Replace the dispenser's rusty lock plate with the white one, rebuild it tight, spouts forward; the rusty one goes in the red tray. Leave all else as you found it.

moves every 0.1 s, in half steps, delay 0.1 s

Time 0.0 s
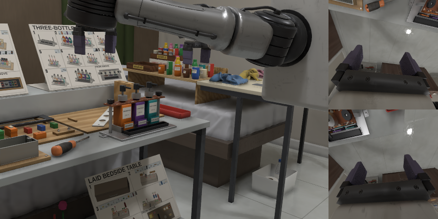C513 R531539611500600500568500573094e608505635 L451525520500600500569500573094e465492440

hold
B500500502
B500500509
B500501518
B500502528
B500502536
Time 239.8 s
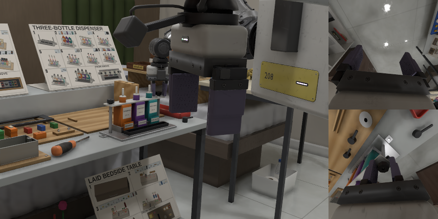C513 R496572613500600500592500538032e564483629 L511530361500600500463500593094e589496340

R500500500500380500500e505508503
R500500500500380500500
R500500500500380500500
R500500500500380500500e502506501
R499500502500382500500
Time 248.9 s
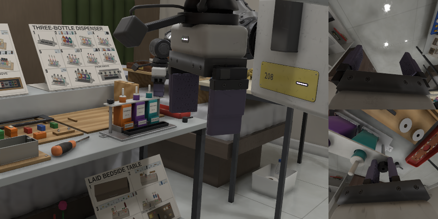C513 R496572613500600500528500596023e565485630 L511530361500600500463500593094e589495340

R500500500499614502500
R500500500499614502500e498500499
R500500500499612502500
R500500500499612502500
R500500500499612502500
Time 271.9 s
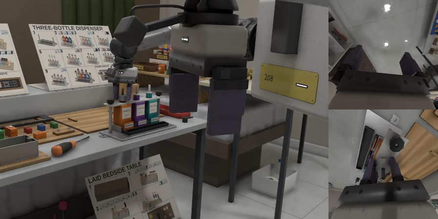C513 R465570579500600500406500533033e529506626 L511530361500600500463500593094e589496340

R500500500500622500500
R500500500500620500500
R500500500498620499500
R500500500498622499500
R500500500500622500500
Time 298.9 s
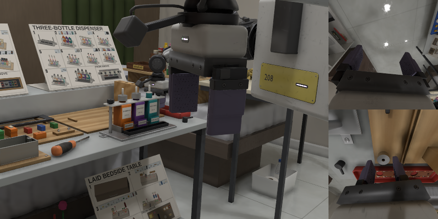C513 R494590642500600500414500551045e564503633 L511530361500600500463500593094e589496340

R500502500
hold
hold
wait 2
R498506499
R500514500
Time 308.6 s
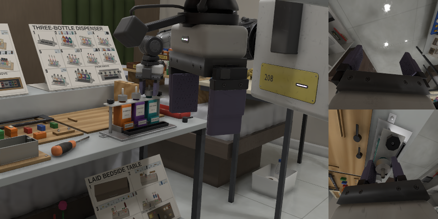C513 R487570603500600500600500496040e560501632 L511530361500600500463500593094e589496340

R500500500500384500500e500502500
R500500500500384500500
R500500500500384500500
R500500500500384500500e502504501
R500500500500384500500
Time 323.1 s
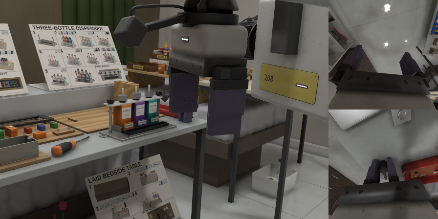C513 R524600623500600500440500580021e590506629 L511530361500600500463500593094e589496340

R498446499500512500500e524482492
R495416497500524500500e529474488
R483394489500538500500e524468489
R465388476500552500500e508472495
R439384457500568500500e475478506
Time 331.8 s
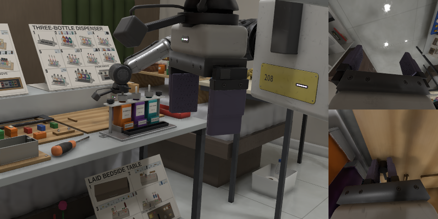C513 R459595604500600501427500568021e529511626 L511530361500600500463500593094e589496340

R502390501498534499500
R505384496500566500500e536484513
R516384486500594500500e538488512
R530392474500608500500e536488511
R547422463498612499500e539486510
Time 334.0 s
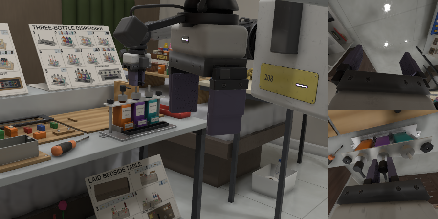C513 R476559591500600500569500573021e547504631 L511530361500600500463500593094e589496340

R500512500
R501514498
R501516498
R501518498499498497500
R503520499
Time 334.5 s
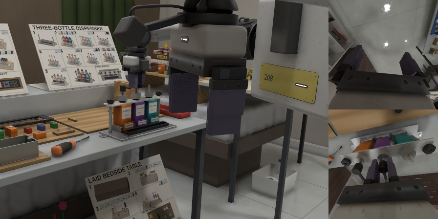C513 R476561591499600500569500573021e546504631 L511530361500600500463500593094e589496340

R501518498500500500500
hold
hold
hold
R503508499
R503502499500500500512
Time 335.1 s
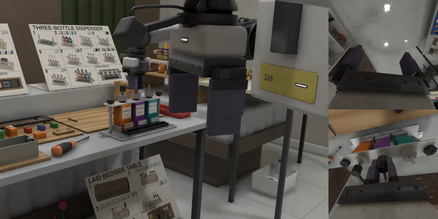C513 R476562591500600500568500573021e546504631 L511530361500600500463500593094e589496340

hold
R500502500
hold
R500496500500498500500
R500486500500492500500
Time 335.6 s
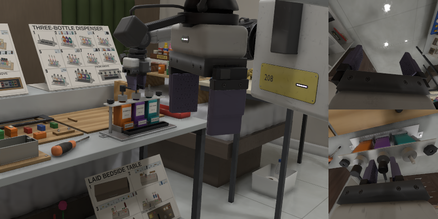C513 R476562591500600500568500573033e546504631 L511530361500600500463500593094e589496340

R500474500500480500500
R499460502500444500500
R499454506500410500503
R495470523500390500500e504506500
R491488544501384498500
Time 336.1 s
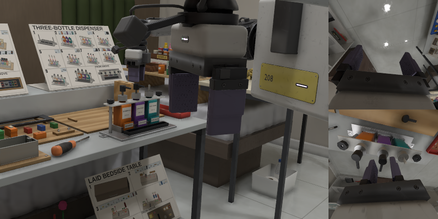C513 R475554593500600500517500599033e548504631 L511530361500600500463500593094e589496340

R485502569500388500500
R482508585500394500503
R480532592500406500500
R481564587502418501500
R486596567502446501500
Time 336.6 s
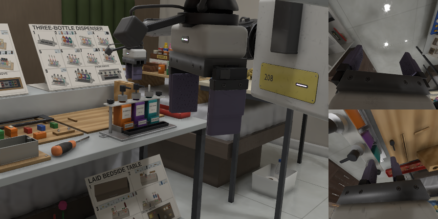C513 R471560614500600499434501575036e550503632 L511530361500600500463500593094e589496340

R492614540e482516498
R497618517
R498610503
R501586498
R501552498
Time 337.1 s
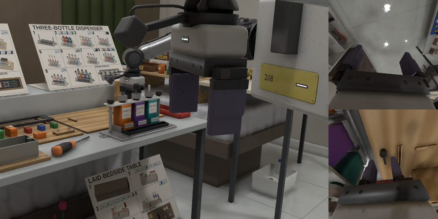C513 R470587619500600500427500568036e543507630 L511530361500600500463500593094e589496340

R500524500
hold
R500502500500498500500
hold
hold
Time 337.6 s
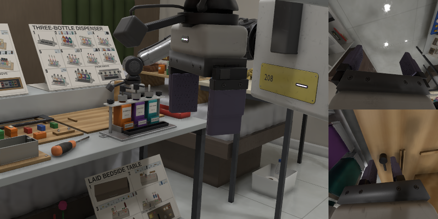C513 R470591619500600500426500567036e542507630 L511530361500600500463500593094e589496340

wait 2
R500506500
R500514500
R500528500
R500536500
R500532500
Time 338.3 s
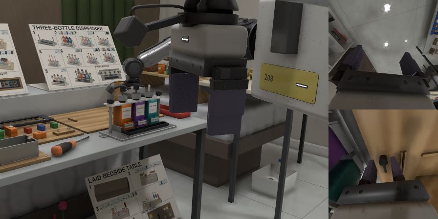C513 R470595619500600500426500568036e540508630 L511530361500600500463500593094e589496340

R500518500500500500464
R500508500
hold
hold
hold
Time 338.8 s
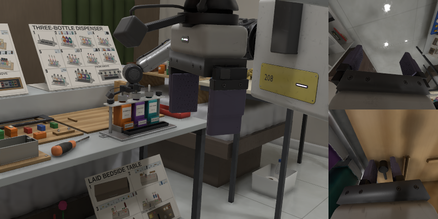C513 R470598619501600500426500568025e538509629 L511530361500600500463500593094e589496340

hold
hold
hold
R500492500
R500478500500504500500
R500448500500524500500
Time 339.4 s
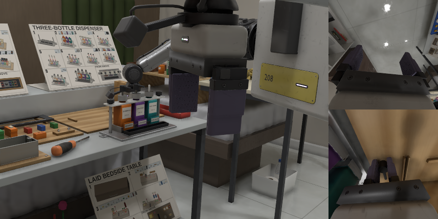C513 R470597619500600500426500568021e539508630 L511530361500600500463500593094e589496340

R500420500500548500500
R500398500500576500500e541488509
R504390498500596500500
R516388486500608500500
R531396472498610499500
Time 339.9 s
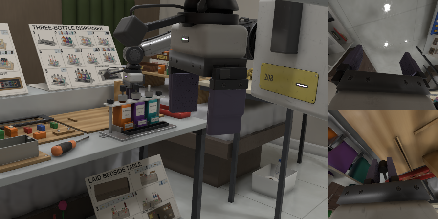C513 R470574618500600500478500597021e549504632 L511530361500600500463500593094e589496340

R549414455498610499500
R561440444498606499500e550484503
R562470442498586499500e544490502
R553492449498562499500e535492501
R535502467498534499500e523492500
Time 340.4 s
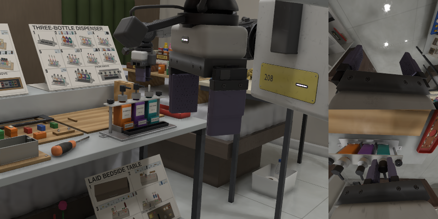C513 R482557608499600500557500583021e560501632 L511530361500600500463500593094e589496340

R517504485e512498500
R506504494
R502504497501500498500
hold
hold
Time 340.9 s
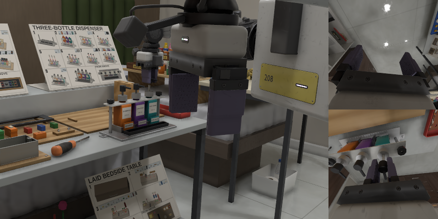C513 R487558603500600500568500573021e562500632 L511530361500600500463500593094e589496340

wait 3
R500502500
R500504500
R500508500
R500510500
R500510500
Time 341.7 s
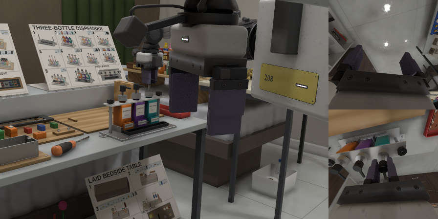C513 R487559603500600500568500573021e562500632 L511530361500600500463500593094e589496340

R499510502
R500512500499498502500
R500512500
R500514500
R500516500
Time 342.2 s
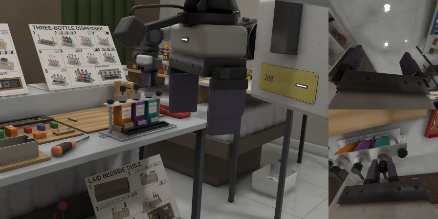C513 R487561603500600500568500574021e562500632 L511530361500600500463500593094e589496340

R499518497
R499518497
hold
hold
R501512498
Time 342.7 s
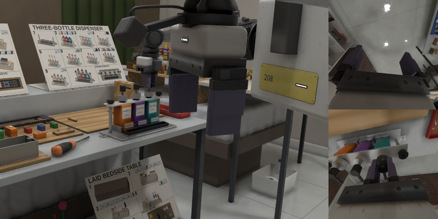C513 R487562603500600500568500574021e562500632 L511530361500600500463500593094e589496340

hold
hold
R501508498
R501502498500500500512
hold
R498502499
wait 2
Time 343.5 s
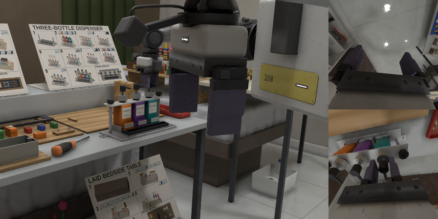C513 R487563603500600500568500574033e562500632 L511530361500600500463500593094e589496340

hold
R502498501
R500490500
R500476500
R500448500
R503418502500500500540e512502500
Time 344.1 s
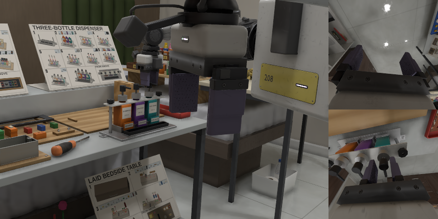C513 R487557603500600500568500574033e563499632 L511530361500600500463500593094e589496340

R514402508500500500540
R528402515500500500540
R553428528501500498540
R573456538501500498540e582494493
R578482542498500499540
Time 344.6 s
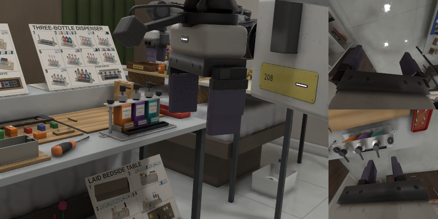C513 R497537608500600500568500574048e575497631 L511530361500600500463500593094e589496340

R571494537498500499532
R548500525
R524500515
R508500505
hold
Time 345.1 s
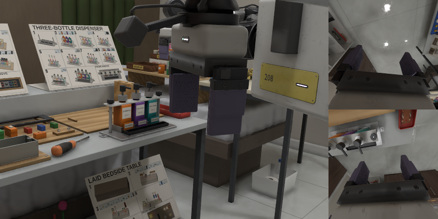C513 R508536614500600500568500574080e588497629 L511530361500600500463500593094e589496340

hold
hold
hold
hold
hold
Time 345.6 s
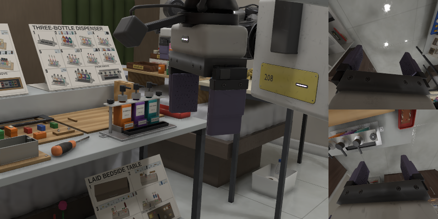C513 R508536614500600500568500574080e588497629 L511530361500600500463500593094e589496340

hold
hold
hold
hold
hold
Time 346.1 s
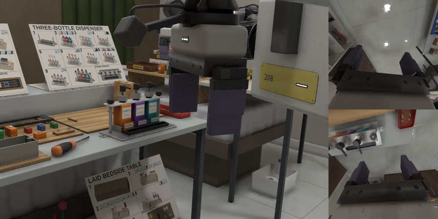C513 R508536614500600500568500574080e588497629 L511530361500600500463500593094e589496340

done
